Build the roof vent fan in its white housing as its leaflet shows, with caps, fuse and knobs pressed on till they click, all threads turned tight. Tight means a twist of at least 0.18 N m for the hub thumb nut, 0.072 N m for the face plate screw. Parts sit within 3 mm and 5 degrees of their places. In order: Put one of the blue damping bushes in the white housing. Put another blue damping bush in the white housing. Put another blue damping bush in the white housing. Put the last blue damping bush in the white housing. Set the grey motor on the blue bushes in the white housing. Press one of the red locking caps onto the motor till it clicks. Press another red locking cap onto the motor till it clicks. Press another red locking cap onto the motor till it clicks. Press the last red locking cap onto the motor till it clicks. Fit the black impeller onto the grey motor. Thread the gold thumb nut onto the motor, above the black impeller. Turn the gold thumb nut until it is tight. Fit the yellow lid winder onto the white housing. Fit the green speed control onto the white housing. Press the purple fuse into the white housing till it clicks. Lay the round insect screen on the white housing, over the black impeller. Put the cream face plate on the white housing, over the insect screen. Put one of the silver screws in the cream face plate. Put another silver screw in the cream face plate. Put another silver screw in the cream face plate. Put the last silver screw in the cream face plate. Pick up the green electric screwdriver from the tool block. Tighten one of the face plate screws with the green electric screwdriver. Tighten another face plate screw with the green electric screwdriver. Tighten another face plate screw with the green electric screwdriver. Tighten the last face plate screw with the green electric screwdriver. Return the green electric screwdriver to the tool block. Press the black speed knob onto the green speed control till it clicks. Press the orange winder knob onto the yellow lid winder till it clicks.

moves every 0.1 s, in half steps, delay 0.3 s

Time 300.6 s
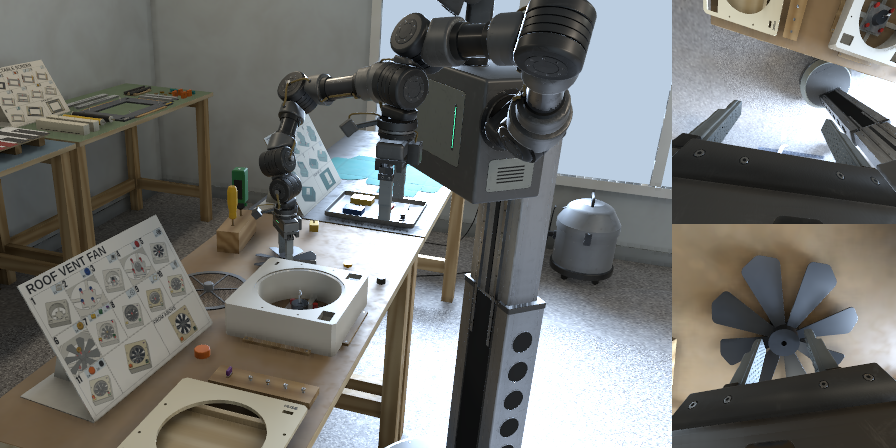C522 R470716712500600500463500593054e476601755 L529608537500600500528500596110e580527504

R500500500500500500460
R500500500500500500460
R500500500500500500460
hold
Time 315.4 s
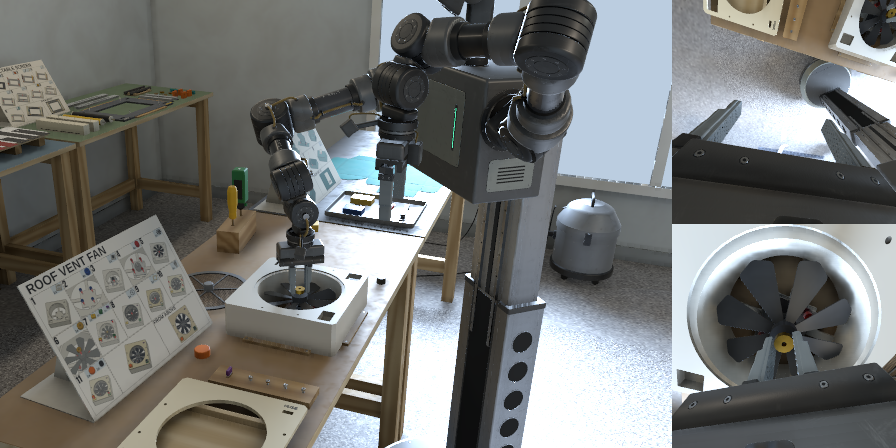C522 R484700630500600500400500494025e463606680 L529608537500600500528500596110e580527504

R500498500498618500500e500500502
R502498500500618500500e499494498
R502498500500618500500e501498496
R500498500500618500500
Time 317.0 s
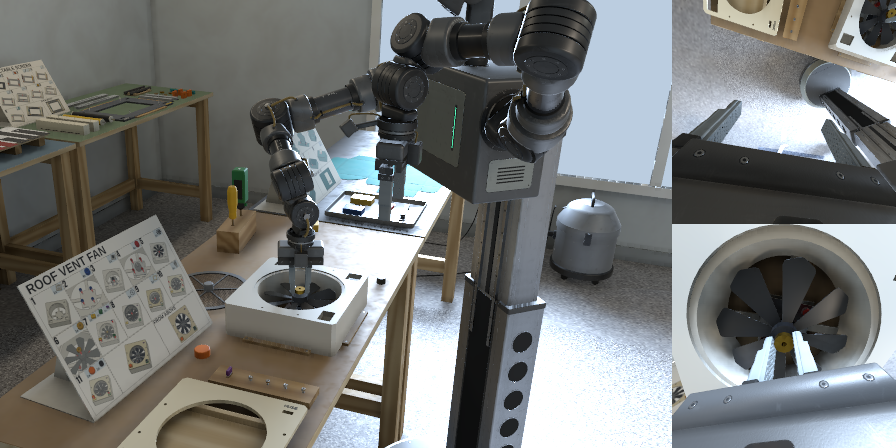C522 R484700630500600500599500488025e463605680 L529608537500600500528500596110e580527504

R500498500500526500500
hold
hold
R502500500500502500511
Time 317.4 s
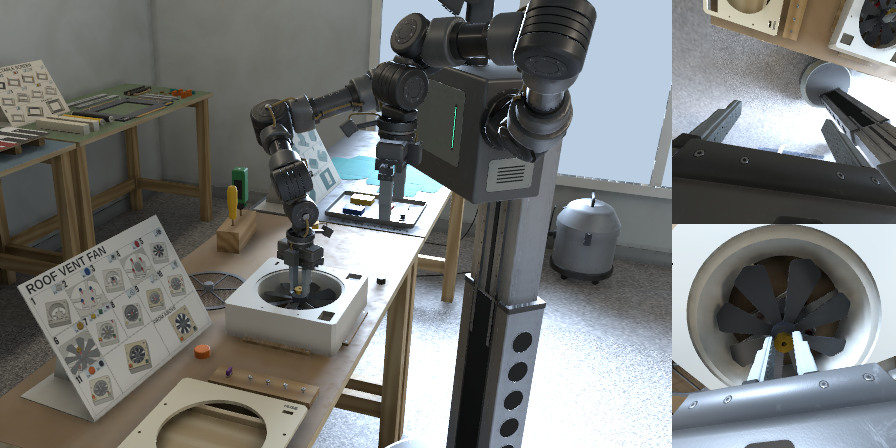C522 R484700630500600500580500440025e463607680 L529608537500600500528500596110e580527504

R500500500500500500500
R500500500500490500500
R500500500500474500500
R502500500500440500500e498484491
R502500500500408500500
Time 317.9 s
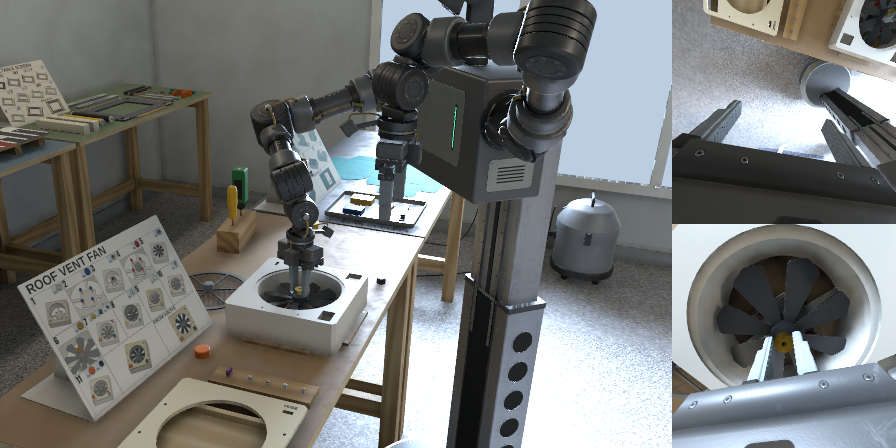C522 R484700630500600500580500440033e463607680 L529608537500600500528500596110e580527504

R500500500500390500500
R500500500500386500500
R500500502500386500500e497474487
R500500500500384500500
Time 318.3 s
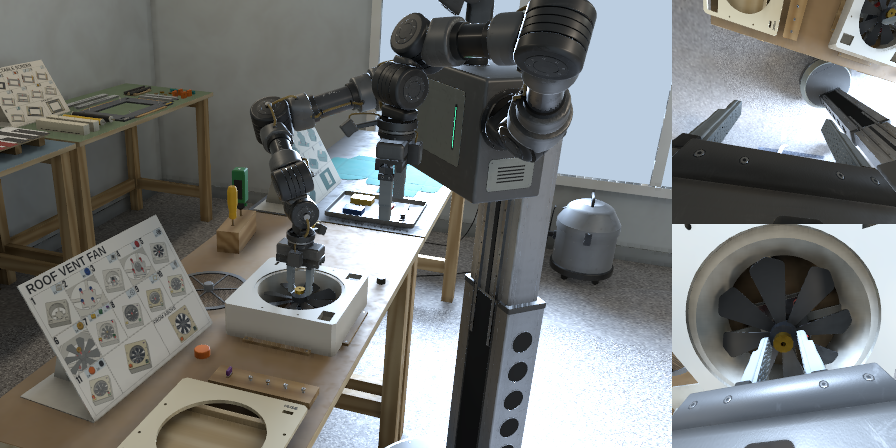C522 R484701630500600500599500484036e463603678 L529608537500600500528500596110e580527504

R500498500500384500500
R500498500500384500500e499474485
R500500500500384500500
R500500500500386500500e500468482
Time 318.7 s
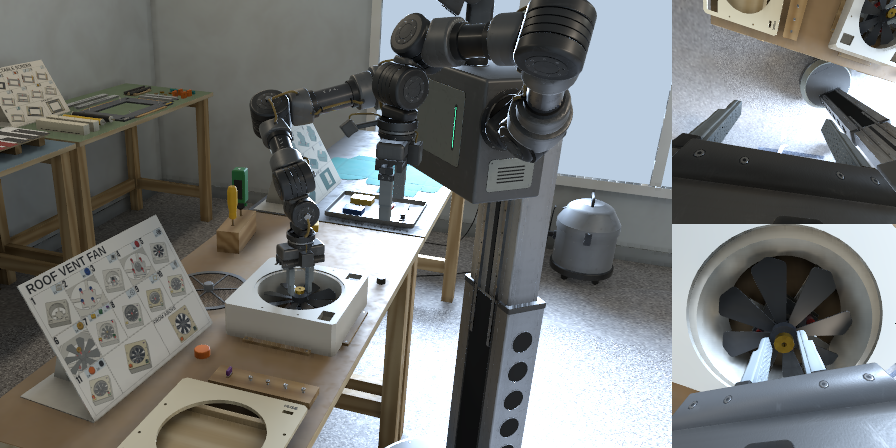C522 R484701630499600500579500561036e462598676 L529608537500600500528500596110e580527504

R502500500500386500500
R500498500500384500500e499488498
R500498500500386500500
R500500502500386500500e499504506
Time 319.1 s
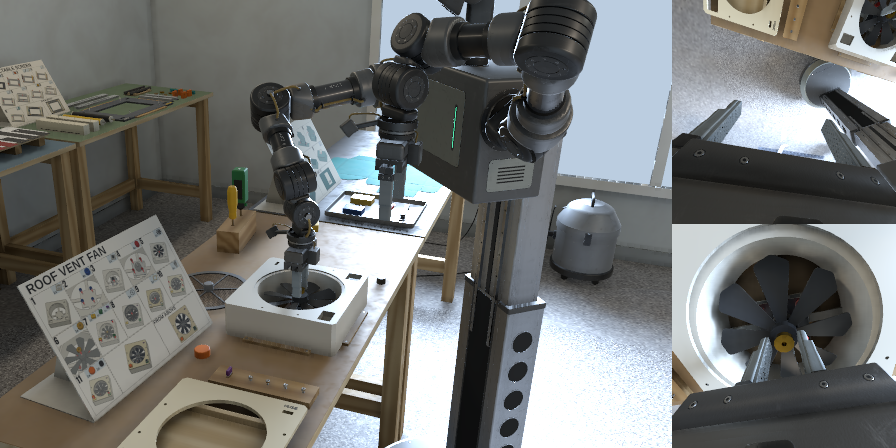C522 R484701630500600500509500600036e462592672 L529608537500600500528500596110e580527504

R500500500500386500500
R500500500500386500500e499502504
R498498500500386500500e500500502
R500500500500386500500e499504506
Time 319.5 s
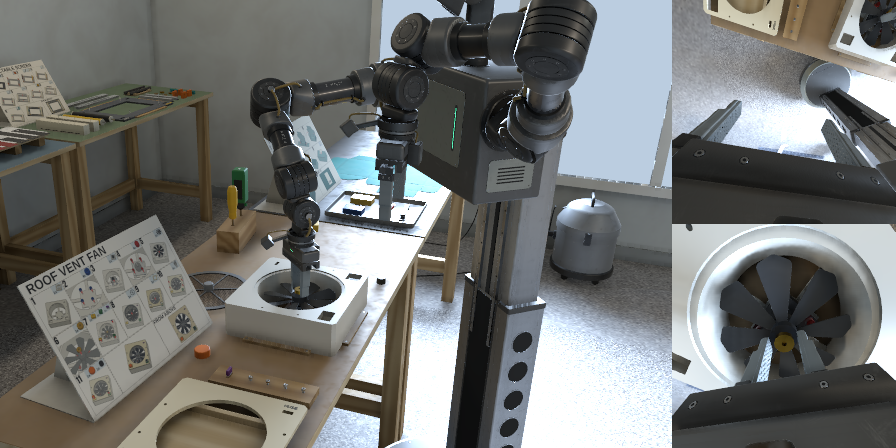C522 R484701630500600500433500574036e462592672 L529608537500600500528500596110e580527504

R500500500500386500500e500502502
R500500500500386500500e500502502
R500500500500384500500e500500500
R500500500500384500500e500502502
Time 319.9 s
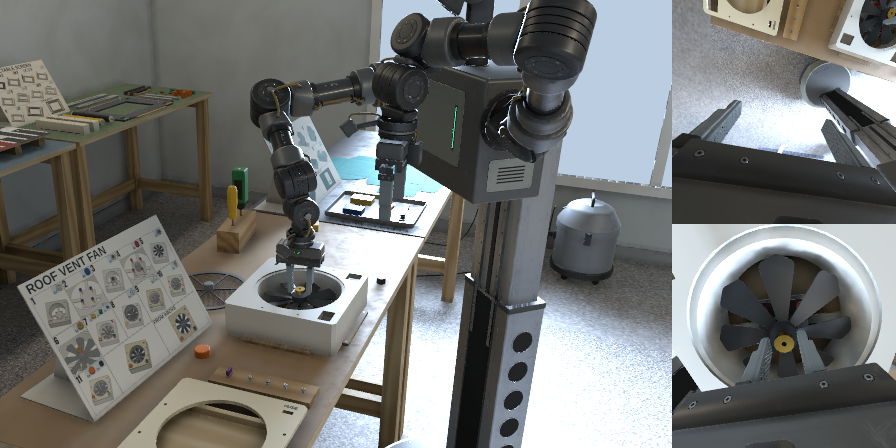C522 R484700630500600500400500503036e462593672 L529608537500600500528500596110e580527504

R502500500500386500500e500500500
R501500502500386500500
R500500500500384500500
R500500500500394500464
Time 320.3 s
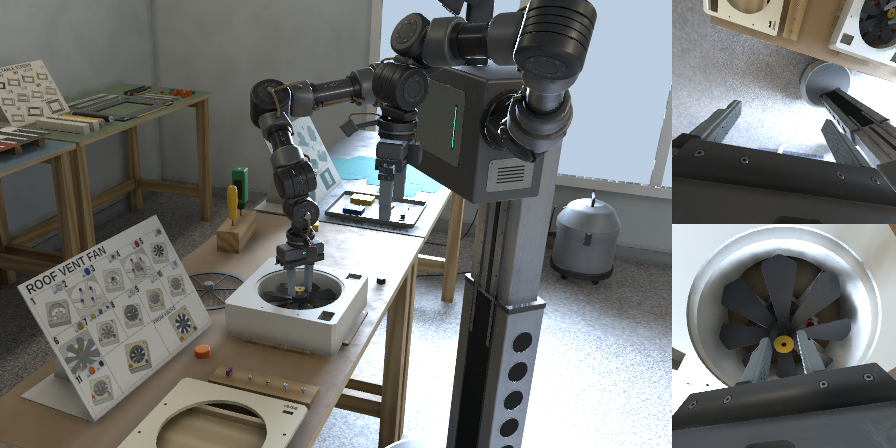C522 R484701630500600500430500429036e462593672 L529608537500600500528500596110e580527504

hold
R500498500500496500500
R500500502500554500500
R500500500500594500500
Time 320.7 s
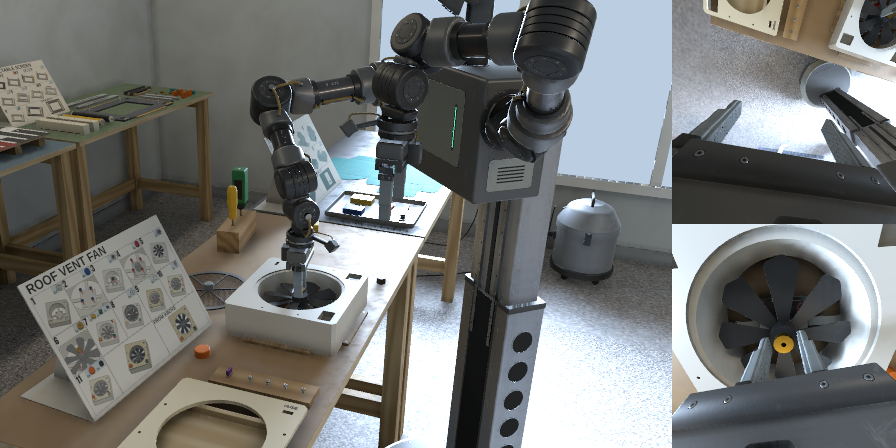C522 R484701630500600500498500400036e463589670 L529608537500600500528500596110e580527504

R500500500500612500500
R500500500500614500500
R500500500500616500500
R500500500500616500500
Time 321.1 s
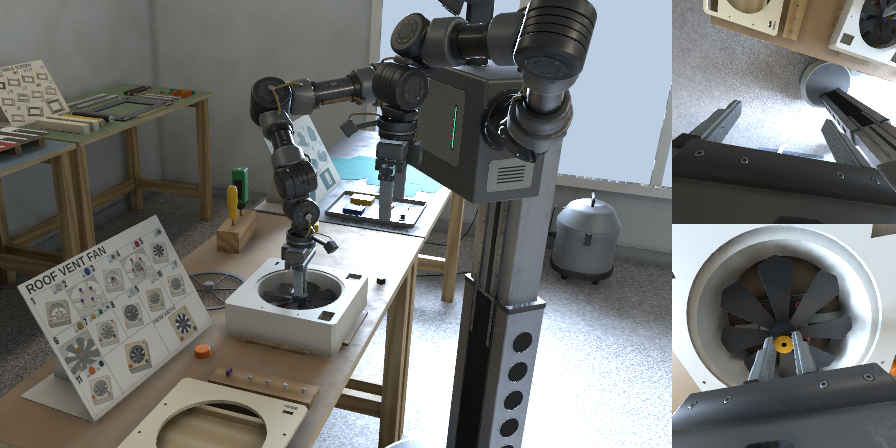C522 R484701630500600500457500410023e462593672 L529608537500600500528500596110e580527504

R500500500500614500500
R500500500500616500500e501522513
R500500500500616500500
R502500500500614500500
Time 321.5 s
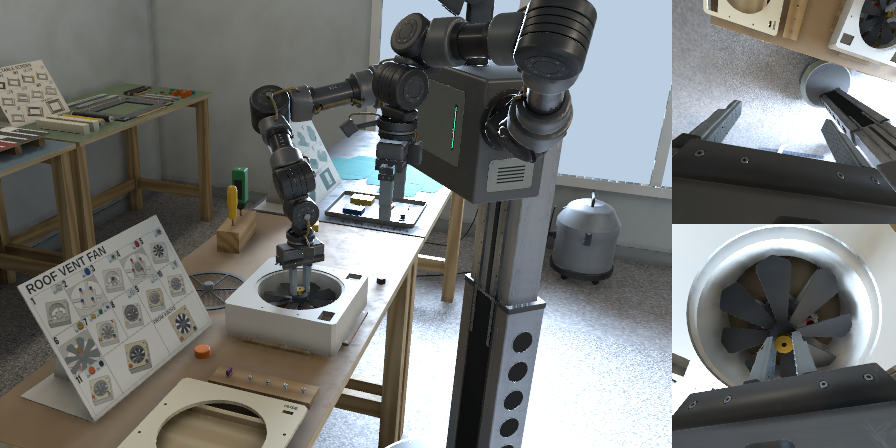C522 R484701630500600500405500470023e462599676 L529608537500600500528500596110e580527504

R502500500500616500500
R502500500500616500500
R502500500500614500500e502518511
R502498500500614500500e499502504
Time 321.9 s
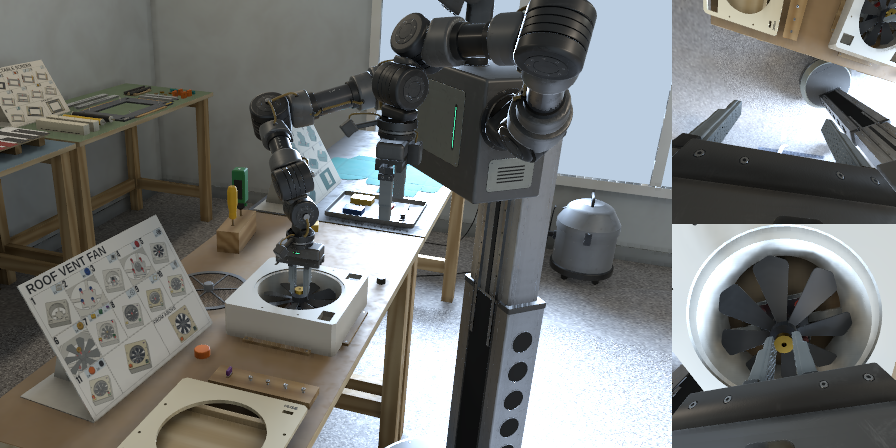C522 R484701630500600500413500549023e463604679 L529608537500600500528500596110e580527504

R502498500500614500500e500500500
R502498500500614500500
R502498500500614500500e499494498
R500498500500616500500
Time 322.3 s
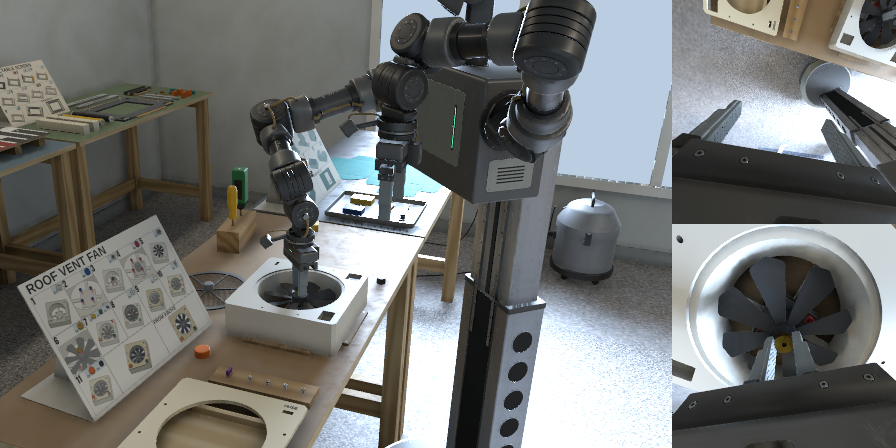C522 R484701630500600500477500597023e463606680 L529608537500600500528500596110e580527504

R500498500500614500500e499494496
R502498500500616500500e501498496
R502498500500614500500e501498496
R500498498500614500500e499494498
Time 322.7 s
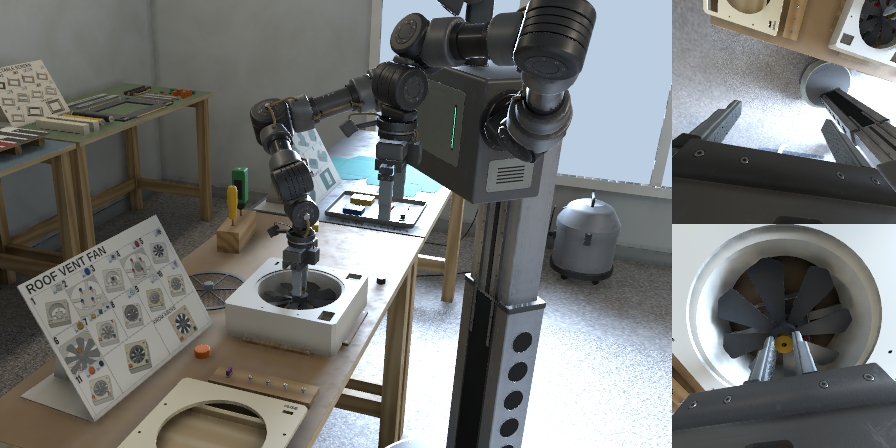C522 R484701630500600500555500583023e463606680 L529608537500600500528500596110e580527504

R500498500500614500500
R500498500500616500500e500500502
R500498500500616500500e500498500
R500498500500608500500
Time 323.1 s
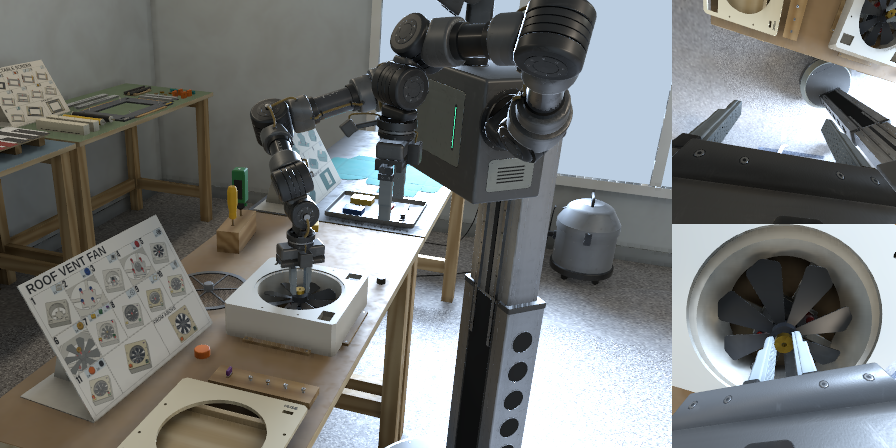C522 R484701630500600501598500517023e463606680 L529608537500600500528500596110e580527504

R500498500500570500500e502506500
R500498500500528500500
hold
hold
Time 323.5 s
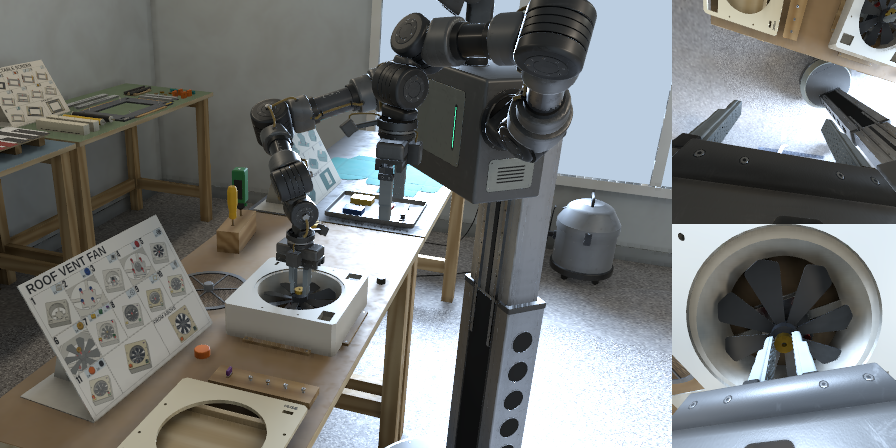C522 R484701630500600501583500444023e463607680 L529608537500600500528500596110e580527504

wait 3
R500496500
hold
hold
R500496500500492500513
R500496500500476500500
R502498500500440500500
R502500500500406500500e496478489
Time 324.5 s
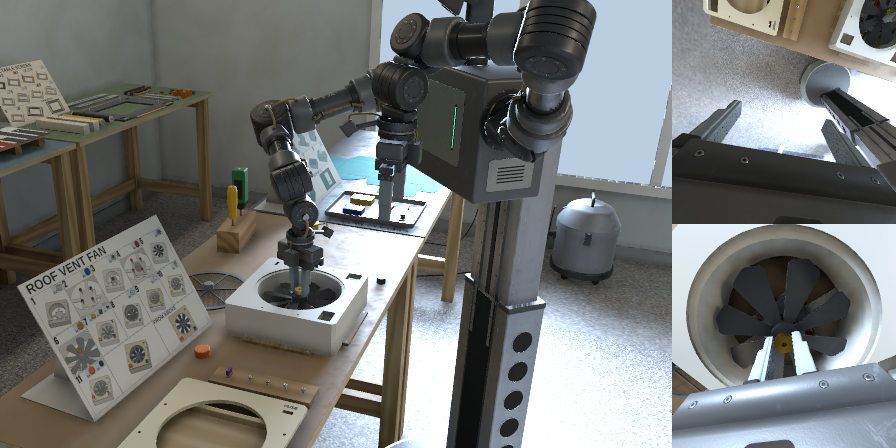C522 R484701630500600501580500440023e463607680 L529608537500600500528500596110e580527504

R500500500500388500500
R500500500500386500500
R502500500500386500500
R500500500500386500500e497472487
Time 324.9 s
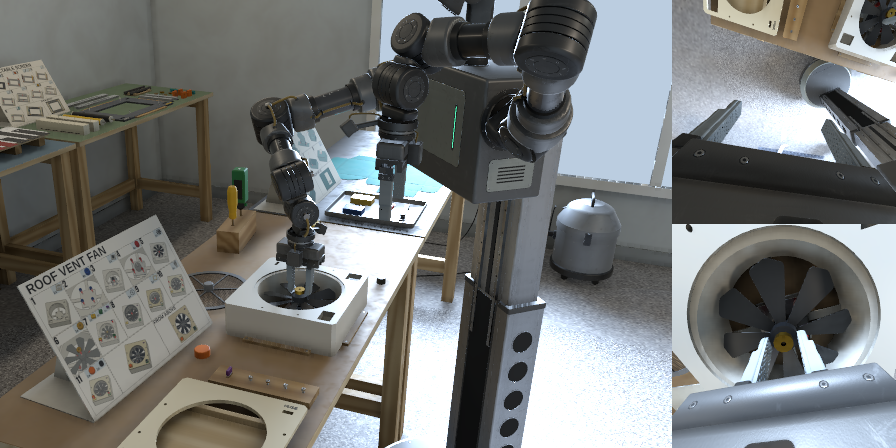C522 R484700630500600500599500485036e463603678 L529608537500600500528500596110e580527504

R500500502500386500500
R500500500500384500500
R500498500500386500500e499472487
R500498500500386500500
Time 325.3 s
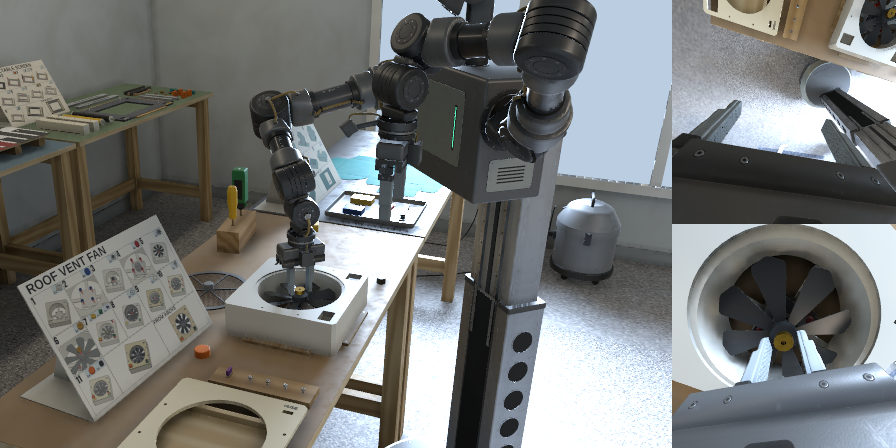C522 R484700630500600500579500561036e462598676 L529608537500600500528500596110e580527504

R500500500500386500500
R500500500500384500500
R500500500500384500500e501494496
R500500500500386500500e499504506
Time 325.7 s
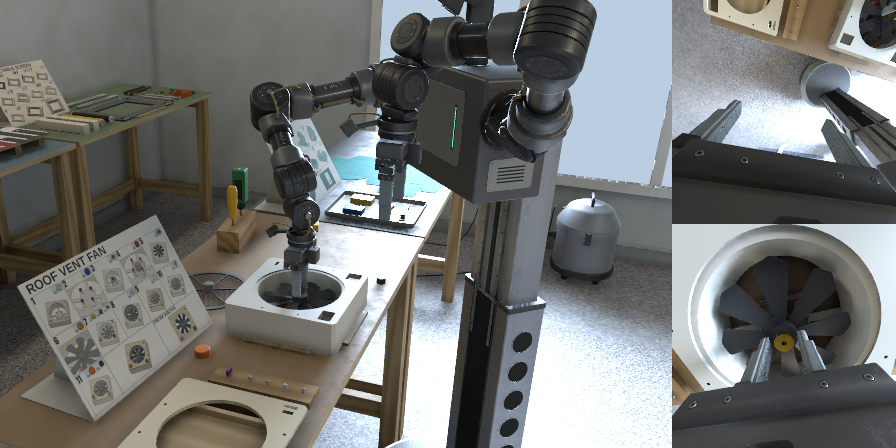C522 R484700630500600500509500600036e462593673 L529608537500600500528500596110e580527504

R500500502500386500500e499504504
R500500502500384500500
R500498500500384500500e500500502
R500498500500386500500
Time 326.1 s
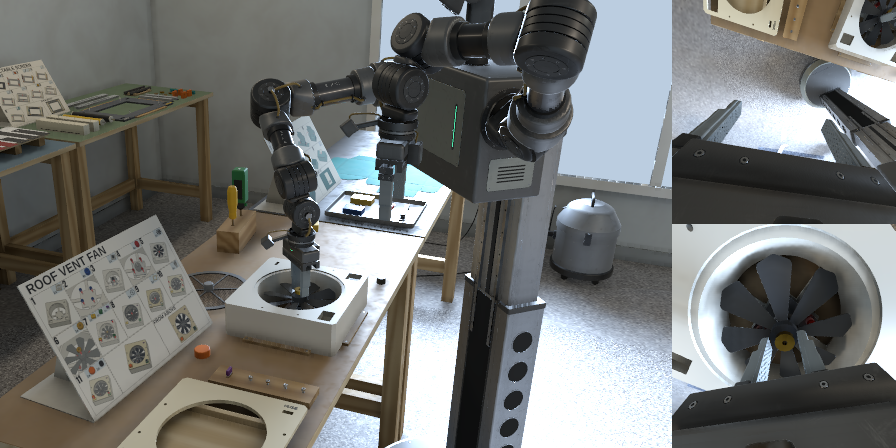C522 R484700630500600500434500575036e462593672 L529608537500600500528500596110e580527504

R502500500500388500500e499506506
R500500500500384500500
R500500500500384498500e499504504
R500498500500384500500
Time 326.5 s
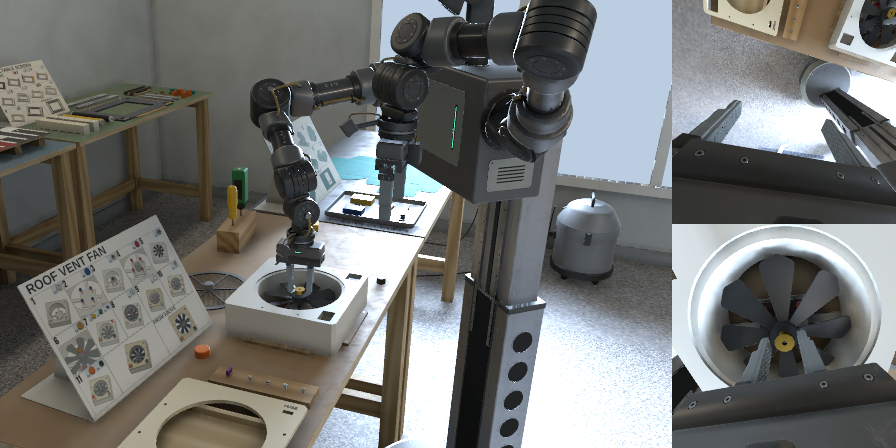C522 R484700630500600500400500503036e462592672 L529608537500600500528500596110e580527504

R501500502500384500500e499504506
R500500500500384500500
R500502500500386500500
R500500500500394500464
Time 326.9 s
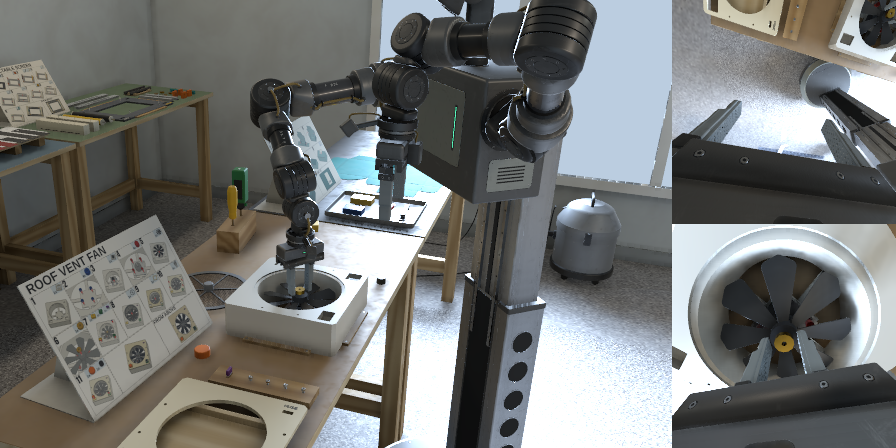C522 R484700630500600500430500429036e462592672 L529608537500600500528500596110e580527504

R500500500500440500500
R500498500500496500500
R500498500500554500500
R500498500500594500500
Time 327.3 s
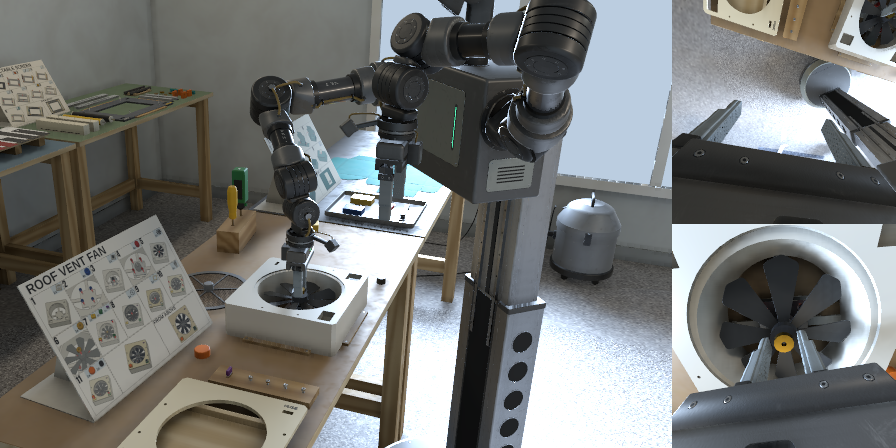C522 R484700630500600500498500400034e463589670 L529608537500600500528500596110e580527504

R500500500500612500500
R500500500500616500500
R500498500500616500500
R500498500500616500500
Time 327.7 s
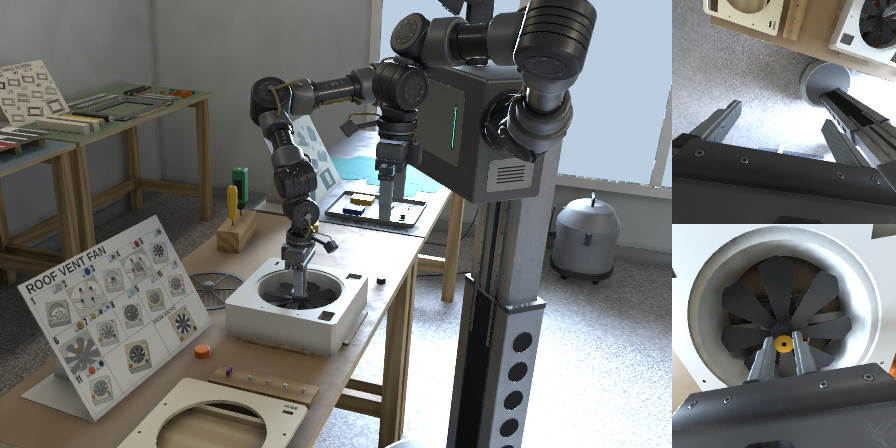C522 R484700630500600500457500410024e462593673 L529608537500600500528500596110e580527504

R500500500500614500500
R500498502500614500500
R501498502500616500500
R502498500500614500500e502520511
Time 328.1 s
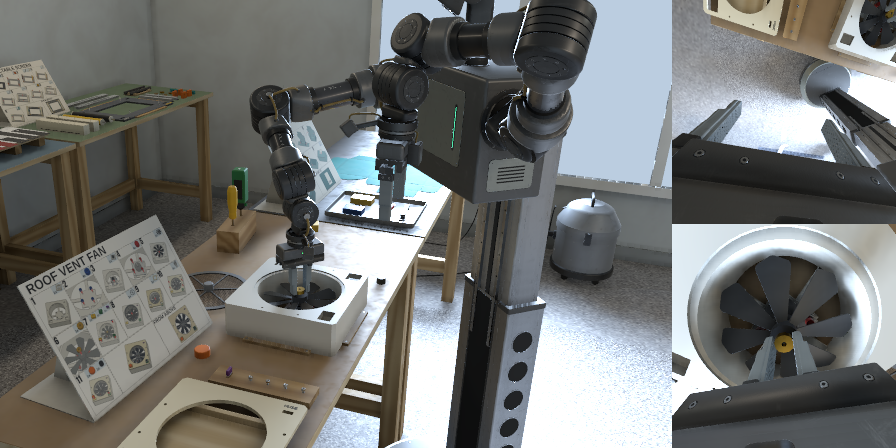C522 R484700630500600500405500470024e462599677 L529608537500600500528500596110e580527504

R502498500500616500500
R500498500500616500500
R500498500500614500500
R500498500500614500500e500500498
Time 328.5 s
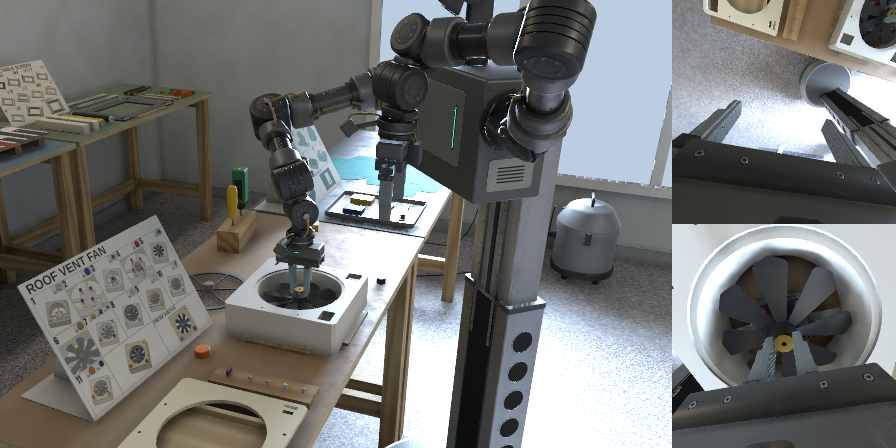C522 R484700630500600500413500549024e462604680 L529608537500600500528500596110e580527504

R500498500500616500500
R500498500500614500500e499492494
R502498500500614500500e499492496
R502498500500616500500
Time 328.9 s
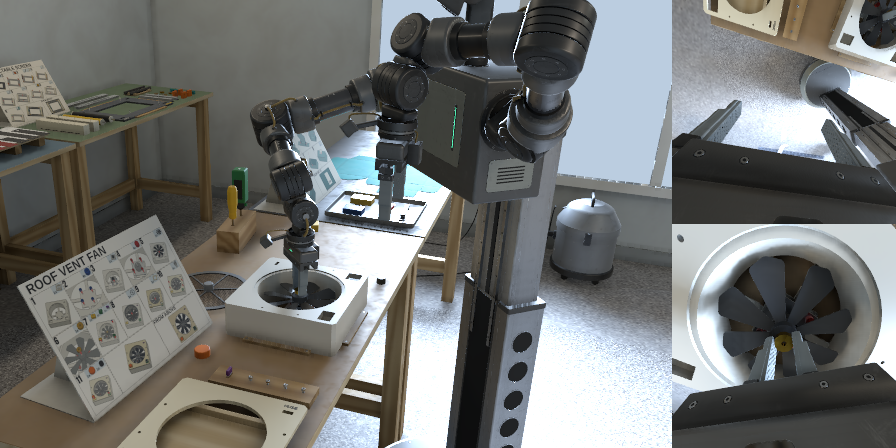C522 R484700630500600499477501597023e463606681 L529608537500600500528500596110e581527504

R500498500500616500500e501498496
R500498500500614500500
R500498500500614500500e499494496
R502498500500616500500e499494496
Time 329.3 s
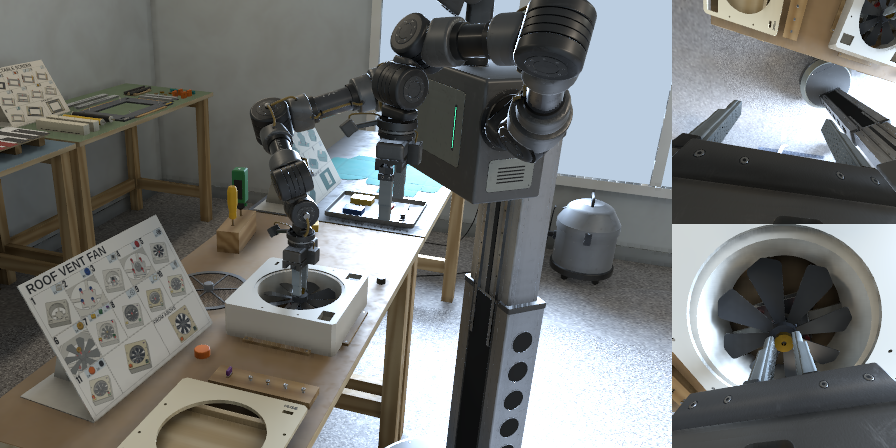C522 R484700630499600500555501583023e463606680 L529608537500600500528500596110e580527504

R500498500500614500500
R500498500500616500500e500498498
R500498500500614500500e500498498
R502498500500606500500
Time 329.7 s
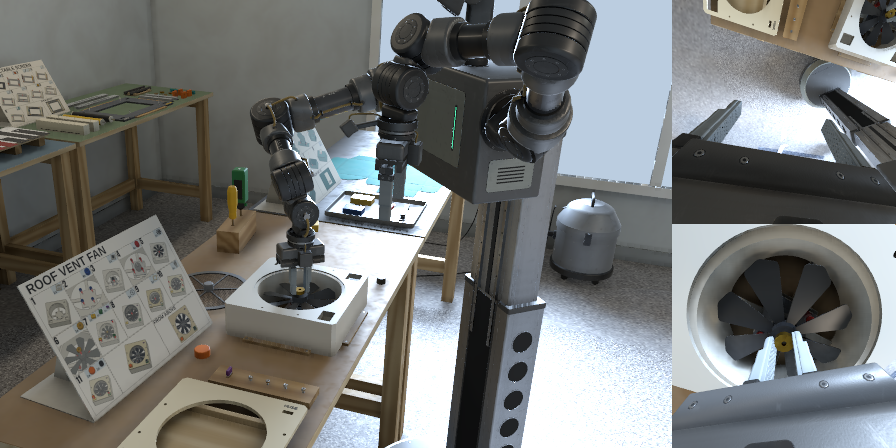C522 R484700630499600500599501517023e463606680 L529608537500600500528500596110e581527504

R502498500500568500500
R500498500500528500500
hold
hold
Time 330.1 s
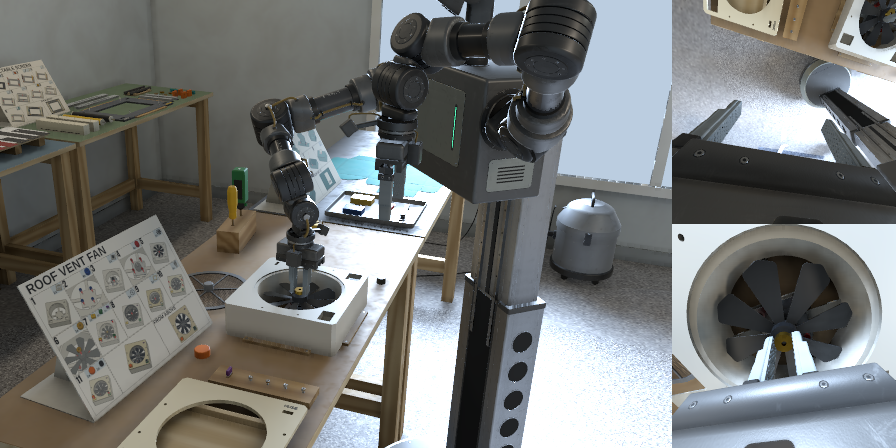C522 R484701630500600501583501444023e463607680 L529608537500600500528500596110e580527504

R502498500500490500513
R500498500500474500500
R500498500500438500500e496480493
R500500500500406500500
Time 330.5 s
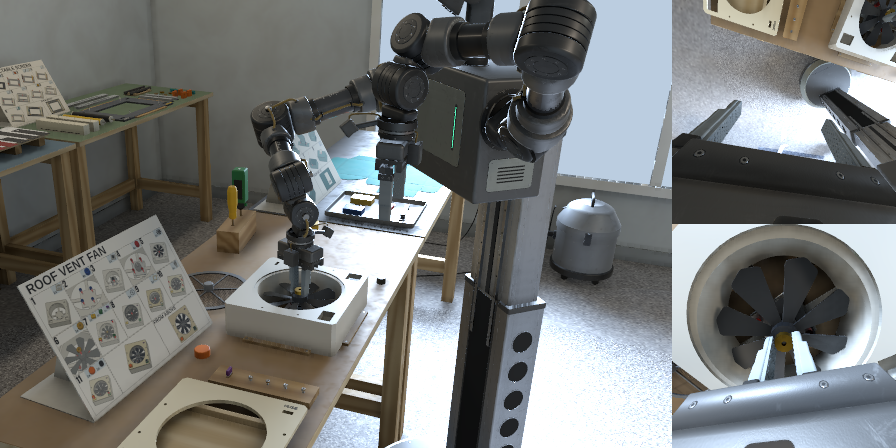C522 R484701630500600501580500439023e463607680 L529608537500600500528500596110e580527504

R500500502500388500500
R500500502500386500500
R500498500500386500500e497472487
R500498500500386500500
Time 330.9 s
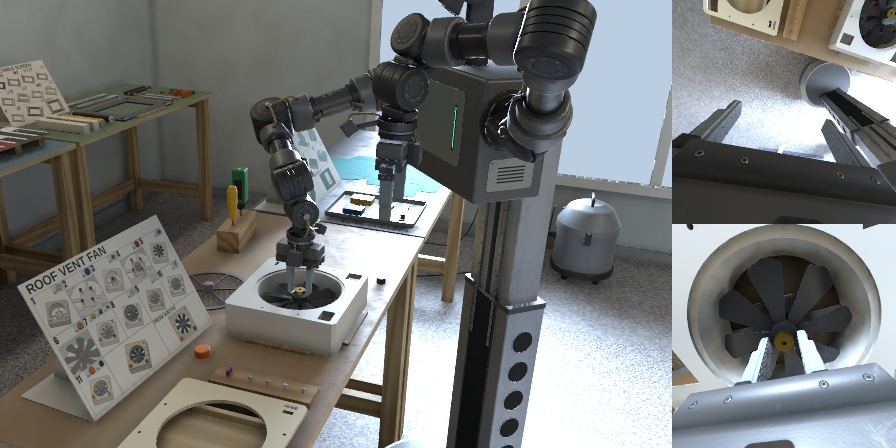C522 R484700630500600501599500485036e463604679 L529608537500600500528500596110e580527504

R500498500500386500500
R502500500500384500500e499474485
R500500500500386500500
R500500500500386500500
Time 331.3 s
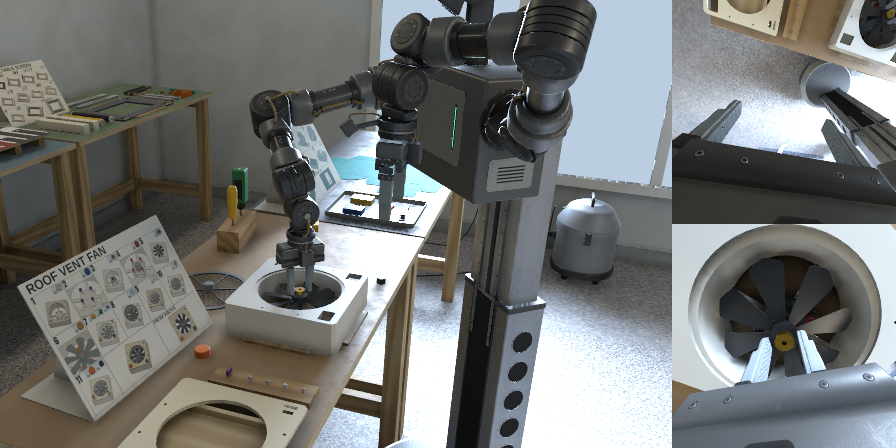C522 R484700630500600500579500562036e462599676 L529608537500600500528500596110e580527504

R500500500500384500500e502476482
R500500500500384500500
R500498500500384500500e498490500
R502500500500386500500
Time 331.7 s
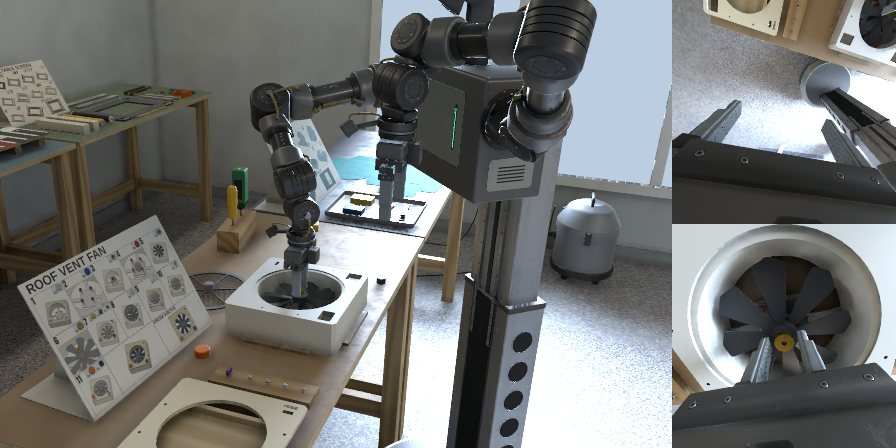C522 R484700630500600500509500600036e462593673 L529608537500600500528500596110e580527504

R500500502500386500500e499504506
R498498500500384500500
R500500502500384500500e499504506
R500500500500386500500
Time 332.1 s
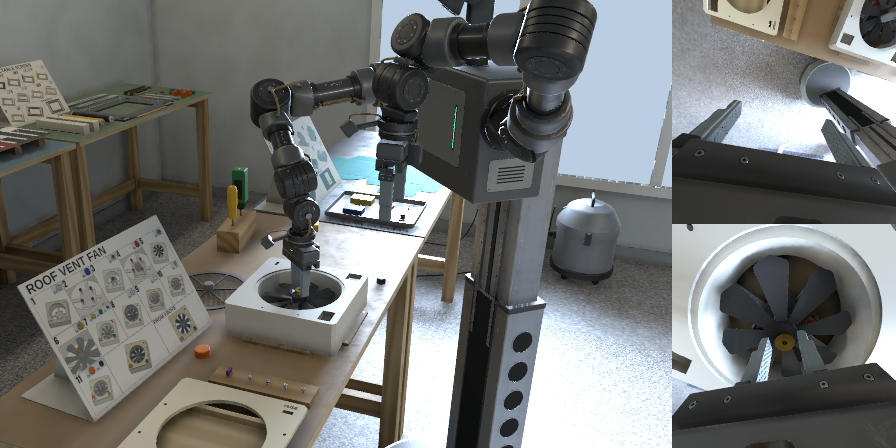C522 R484700630500600500433500575036e462592672 L529608537500600500528500596110e580527504

R502500500500386500500e499506506
R500498500500384500500
R501500502500384500500e498506508
R500500500500384500500
